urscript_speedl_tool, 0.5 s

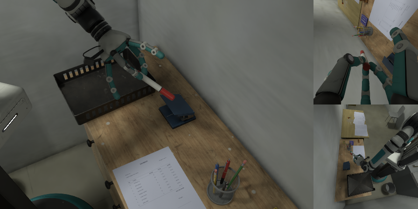R -49 548 593, 67 56 -49, 19 50 84, 11, tips 0 -15 146, 89 -29 145, 8 10 146, -8 10 146, -89 -29 145. Camera 1629, 0 75 66, 100 0 0

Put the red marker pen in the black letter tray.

speedl(in_tool([0.037, 0.050, -0.058, -0.11, -0.42, -0.57]), a=5)
rq_move(255)
set_thumb([0.000, 0.000, 0.000])
set_index([0.000, 0.000, 0.000])
set_middle([0.000, 0.000, 0.000])
set_ring([0.000, 0.000, 0.000])
set_little([0.000, 0.000, 0.000])
